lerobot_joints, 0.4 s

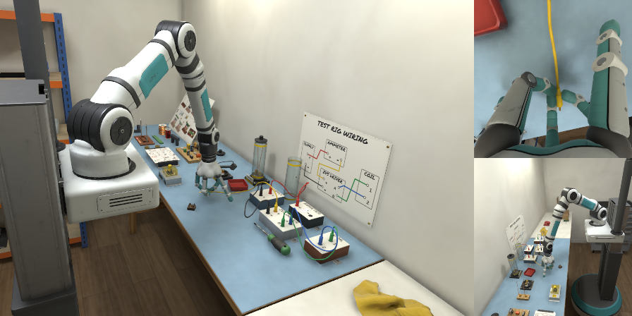R joints -36 50 104 -5 21 -149, 497 303 28, 8 2 -100, -98 -15 -9, 6, tips 0 -3 132, 100 -32 140, 13 17 131, -6 5 132, -93 -30 143. Torso joints 784. Base. Camera -39 -802 665, 47 80 -36, 87 -48 7
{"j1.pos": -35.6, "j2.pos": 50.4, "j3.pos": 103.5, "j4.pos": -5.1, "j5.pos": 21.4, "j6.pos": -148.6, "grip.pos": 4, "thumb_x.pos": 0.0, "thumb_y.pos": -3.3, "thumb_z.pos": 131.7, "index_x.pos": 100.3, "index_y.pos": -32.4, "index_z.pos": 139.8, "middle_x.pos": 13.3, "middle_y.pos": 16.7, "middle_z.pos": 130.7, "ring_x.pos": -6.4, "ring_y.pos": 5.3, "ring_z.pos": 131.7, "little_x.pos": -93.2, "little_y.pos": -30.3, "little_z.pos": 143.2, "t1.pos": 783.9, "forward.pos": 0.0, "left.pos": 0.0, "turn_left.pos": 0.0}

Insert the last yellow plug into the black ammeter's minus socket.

{"j1.pos": -35.7, "j2.pos": 48.2, "j3.pos": 104.4, "j4.pos": -6.1, "j5.pos": 23.1, "j6.pos": -147.8, "grip.pos": 0, "thumb_x.pos": 0.0, "thumb_y.pos": 8.7, "thumb_z.pos": 120.7, "index_x.pos": 100.1, "index_y.pos": -32.2, "index_z.pos": 140.2, "middle_x.pos": 6.3, "middle_y.pos": 8.7, "middle_z.pos": 123.7, "ring_x.pos": 2.6, "ring_y.pos": -3.7, "ring_z.pos": 121.7, "little_x.pos": -89.8, "little_y.pos": -28.8, "little_z.pos": 145.3, "t1.pos": 784.0, "forward.pos": 0.0, "left.pos": 0.0, "turn_left.pos": 0.0}
